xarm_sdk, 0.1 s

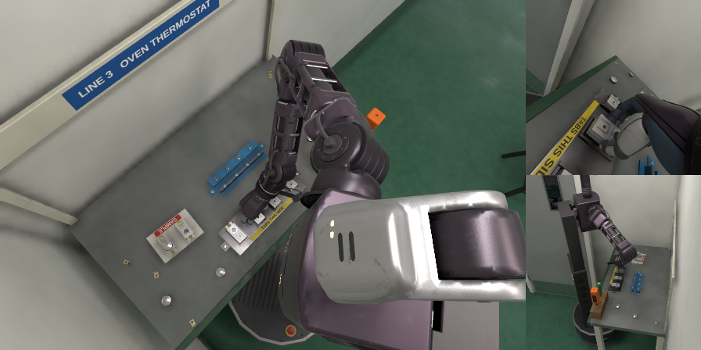R 195 -148 867, 0 0 -100, 51 86 0, 25, tips 13 19 104, 20 56 105, 5 56 105, -8 35 47, -18 35 43. Base. Camera 186 53 1824, 1 -32 -95, -97 -23 6
arm.set_servo_cartesian([195.1, -148.0, 867.0, -179.9, -0.1, 149.5])
arm.set_gripper_position(259)
arm.move_thumb(12.5, 19.2, 104.5)
arm.move_index(19.8, 56.4, 105.3)
arm.move_middle(5.5, 56.4, 105.1)
arm.move_ring(-8.3, 35.1, 47.5)
arm.move_little(-18.2, 35.2, 42.6)
base.move(0.0, 0.0, 0.0)

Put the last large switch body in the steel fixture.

arm.set_servo_cartesian([196.4, -147.2, 858.8, -180.0, -0.1, 150.1])
arm.set_gripper_position(101)
arm.move_thumb(14.5, 42.3, 97.4)
arm.move_index(18.9, 44.9, 101.5)
arm.move_middle(4.4, 44.8, 100.3)
arm.move_ring(-8.8, 34.6, 48.2)
arm.move_little(-17.9, 34.8, 43.3)
base.move(0.1, 0.0, 0.0)
